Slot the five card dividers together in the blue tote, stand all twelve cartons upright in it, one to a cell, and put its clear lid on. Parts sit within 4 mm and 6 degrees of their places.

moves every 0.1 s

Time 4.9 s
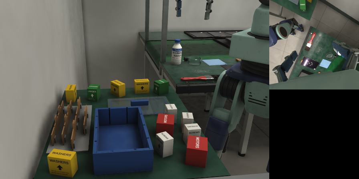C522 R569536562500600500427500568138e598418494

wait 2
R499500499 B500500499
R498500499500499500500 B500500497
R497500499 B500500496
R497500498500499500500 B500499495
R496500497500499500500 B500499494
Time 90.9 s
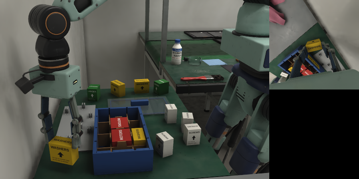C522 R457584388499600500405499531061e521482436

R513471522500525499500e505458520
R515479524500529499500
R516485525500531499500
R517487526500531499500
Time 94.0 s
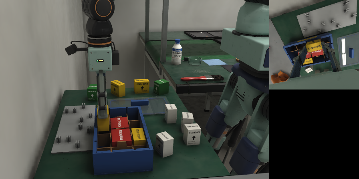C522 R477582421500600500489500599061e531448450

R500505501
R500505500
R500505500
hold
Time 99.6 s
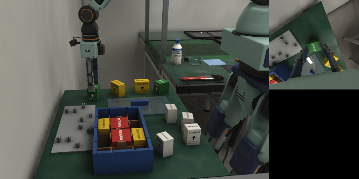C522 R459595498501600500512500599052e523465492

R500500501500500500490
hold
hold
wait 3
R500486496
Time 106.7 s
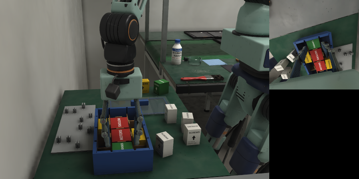C522 R493589395501600502401501490062e527457446

R497487547500507500514
R497494554500512500500
R496497556500515499500
R497499556500516499500
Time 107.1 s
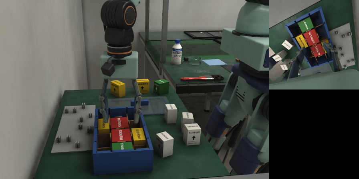C522 R491585417501600501400500506076e529449459

R497499557500516500500
R497499557500517500500e506491532
R497499555500516500500e506494532
R496499557500516500500
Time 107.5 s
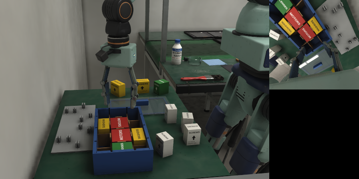C522 R489585441501600500405501530076e531445473

R496499556500517500500
R497499556500517500500
R497499556501516500500
R497499556501516500500
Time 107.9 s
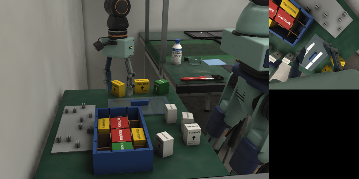C522 R487585466500600500415500553076e535443485

R496499556500516500500
R496499556500516500500
R497499556500516500500
R497499556501513500500
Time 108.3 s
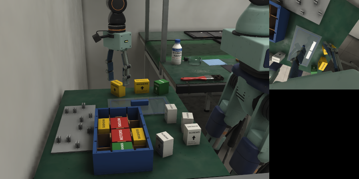C522 R485584490500600500430501572076e538444497

R497500552501509500500
R497505543500505500500
R498510531500503500500
R499510516
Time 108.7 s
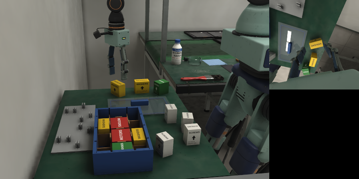C522 R483585507501600499437501578076e539448507

R500508505
R500504500
hold
hold
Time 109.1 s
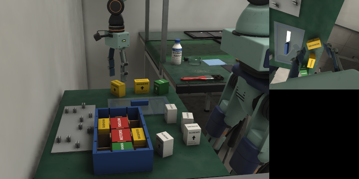C522 R483588510500600500438500578076e538450507

hold
hold
R499509500
R499518500500499500500
R499518499
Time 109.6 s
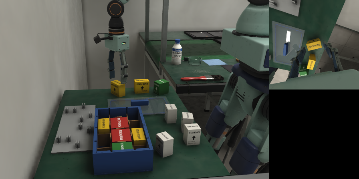C522 R483592510501600500437501578076e536452507

R499510500
R500504500
hold
hold
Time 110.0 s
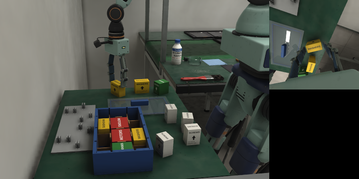C522 R483595510501600500437500578076e535454507

R500500500500500500480
hold
hold
hold
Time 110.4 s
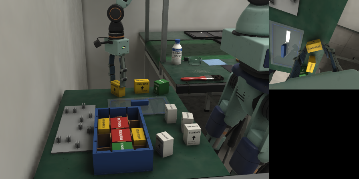C522 R483595510501600500437500578062e535454507

hold
hold
hold
R500500500501500501490
hold
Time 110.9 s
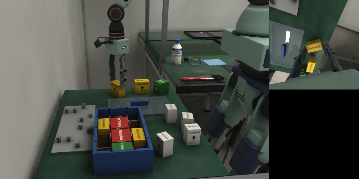C522 R483595509500600501437499578062e535454507

R500500500500500500500
hold
hold
hold
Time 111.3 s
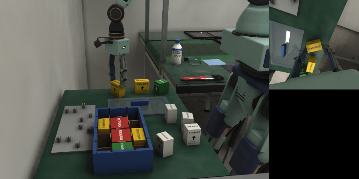C522 R483595510500600500437500578061e535454507

R500487497
R499473492
R499465478500502500500
R499467464500504500500
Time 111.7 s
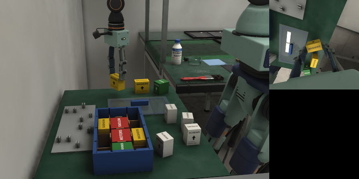C522 R483583503499600500439499579061e539447504

R497474453500506499500e503480473
R497482448500508499500e498487471
R496489446500510499500e496491468
R497492445500510500500e495494467
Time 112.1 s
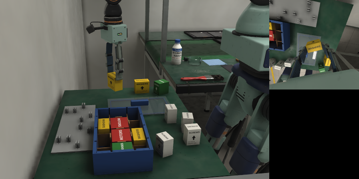C522 R482576481500600501449499586061e539440490

R497494444500510500500
R497495445500510500500
R496496445499510500500
R496496445499510500500
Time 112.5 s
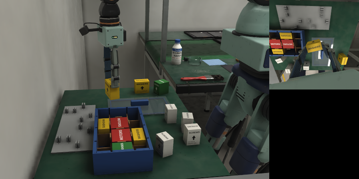C522 R481574456500600501463499593061e537439476

R497495444499510500500
R497495445500510500500
R497495445500510500500
R497496445500509500500
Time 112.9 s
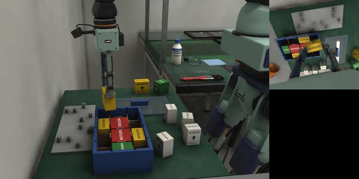C522 R480572432501600501478499597061e536440461

R497496445499509500500
R497496445499508501500
R497501450500506501500
R497506457500503500500
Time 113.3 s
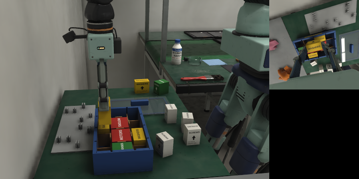C522 R480572410501600502488498599061e536444447

R498511472
R499512487
R500510496
R500507499
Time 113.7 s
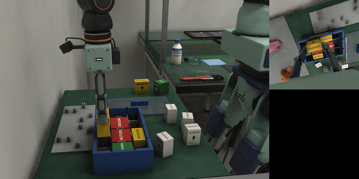C522 R479576404501600501488499599061e534449442

hold
hold
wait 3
R500501500
R500502501
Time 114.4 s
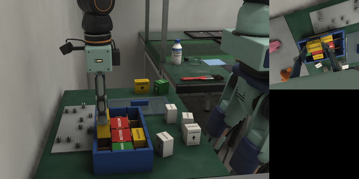C522 R479577404501600501488499599061e533450442

R500503502499500501500
R500504502
R499505500
R499506500
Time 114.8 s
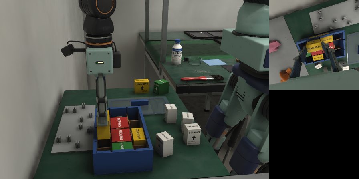C522 R479578405500600500488500599061e533450442

R499506500
R500506500
R500506500
R500506500
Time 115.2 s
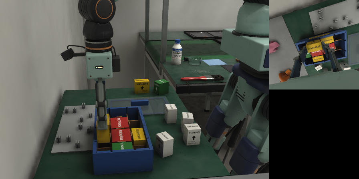C522 R479581405500600500488500599061e532452442

R500505500
R500505500
R500505500
R500506500
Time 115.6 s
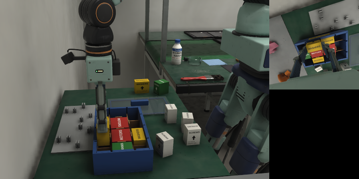C522 R479583405500600500488500599061e531453441

R500506500
R500500500
hold
hold
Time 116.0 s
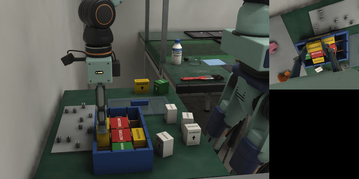C522 R479584405500600501488499599061e531453441

hold
hold
hold
R500493500
R500487500
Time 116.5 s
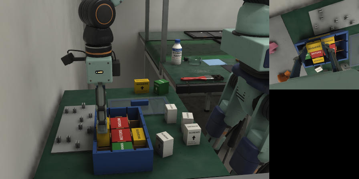C522 R479583405500600500488500599061e532453441

R500484500
R500486500
R500490500
R500494500
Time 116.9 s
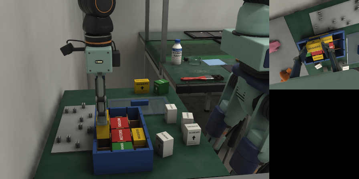C522 R479577405500600500488500599061e533449442

hold
hold
hold
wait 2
R500500499
